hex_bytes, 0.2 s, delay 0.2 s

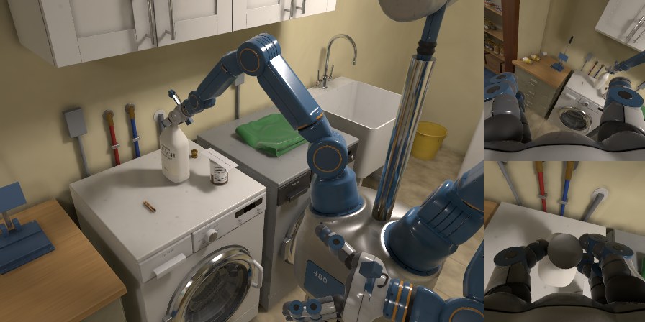R -252 651 1318, -58 61 54, 62 -10 78, 32, tips 0 -30 116, 12 28 118, -20 21 116. L 121 477 424, -88 7 48, 41 -42 81, 115, tips 0 72 116, 15 -71 117, -15 -71 117. Camera 932, 1 54 84, 100 -2 0

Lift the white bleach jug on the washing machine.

75A6FF7047EE7FA7E5EFB80080F7FE8008008008007E57FB800800800800800800000800800800800800800800800800
